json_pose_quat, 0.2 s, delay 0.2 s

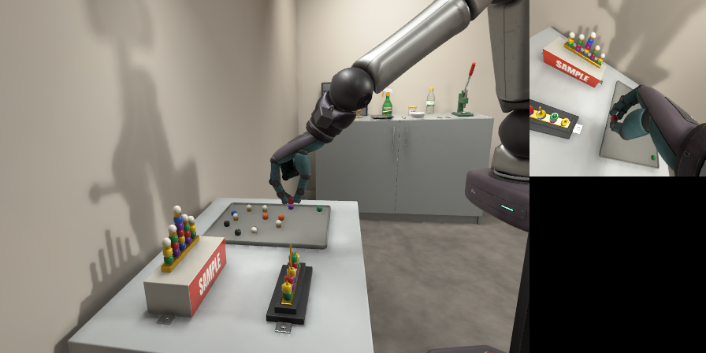R 616 89 137, 0 0 -100, 91 -41 0, 7, tips 14 35 124, 24 56 126, 6 57 125, -10 42 56, -22 42 51. Base. Camera 691 768 365, -3 -96 -26, -100 5 -5
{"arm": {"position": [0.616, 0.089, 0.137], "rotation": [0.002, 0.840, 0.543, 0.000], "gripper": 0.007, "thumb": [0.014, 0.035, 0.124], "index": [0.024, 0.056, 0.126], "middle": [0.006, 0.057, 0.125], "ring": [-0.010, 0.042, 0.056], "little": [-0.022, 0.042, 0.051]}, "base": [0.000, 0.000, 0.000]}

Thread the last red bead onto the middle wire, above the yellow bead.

{"arm": {"position": [0.629, 0.189, 0.132], "rotation": [-0.001, 0.739, 0.674, 0.000], "gripper": 0.000, "thumb": [0.017, 0.047, 0.120], "index": [0.022, 0.047, 0.123], "middle": [0.006, 0.054, 0.123], "ring": [-0.011, 0.043, 0.056], "little": [-0.021, 0.041, 0.051]}}
